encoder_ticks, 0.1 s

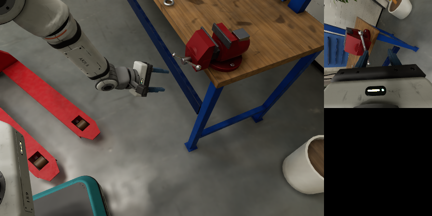R joints -22 43 119 30 -46 51, 675 168 976, 88 -2 -47, -42 -48 -77, 57. Torso joints 585. Camera 440 -274 1597, 25 46 -85, 91 -41 4
1793,2538,3399,2385,1528,2624,57,585

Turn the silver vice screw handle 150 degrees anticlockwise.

1784,2607,3353,2356,1397,2643,50,585
